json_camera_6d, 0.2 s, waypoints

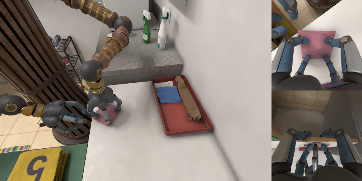R -298 155 681, 70 34 63, 30 -94 18, 54, tips 0 -37 179, 37 0 179, 0 37 179, -37 0 179. L -158 117 688, 4 67 74, -31 -69 65, 79, tips 0 49 179, 50 0 179, 0 -50 179, -50 0 179. Base. Camera 1419, -5 -68 -74
{"right": {"position": [-0.298, 0.155, 0.681], "rotation": [-0.654, -0.064, 0.754, 0.298, -0.938, 0.179], "gripper": 0.054, "thumb": [0.000, -0.037, 0.179], "index": [0.037, 0.000, 0.179], "middle": [0.000, 0.037, 0.179], "ring": [-0.037, 0.000, 0.179]}, "left": {"position": [-0.158, 0.117, 0.688], "rotation": [-0.949, 0.260, -0.179, -0.312, -0.693, 0.650], "gripper": 0.079, "thumb": [0.000, 0.049, 0.179], "index": [0.050, 0.000, 0.179], "middle": [0.000, -0.050, 0.179], "ring": [-0.050, 0.000, 0.179]}, "base": [0.000, 0.000, 0.000]}

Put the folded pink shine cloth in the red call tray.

{"right": {"position": [-0.299, 0.156, 0.681], "rotation": [-0.654, -0.064, 0.754, 0.298, -0.938, 0.179], "gripper": 0.055, "thumb": [0.000, -0.037, 0.179], "index": [0.038, 0.000, 0.179], "middle": [0.000, 0.038, 0.179], "ring": [-0.037, 0.000, 0.179]}, "left": {"position": [-0.162, 0.120, 0.689], "rotation": [-0.896, 0.353, -0.268, -0.441, -0.651, 0.618], "gripper": 0.081, "thumb": [0.000, 0.049, 0.179], "index": [0.051, -0.001, 0.180], "middle": [0.000, -0.051, 0.179], "ring": [-0.052, 0.003, 0.180]}, "base": [0.000, 0.000, 0.000]}
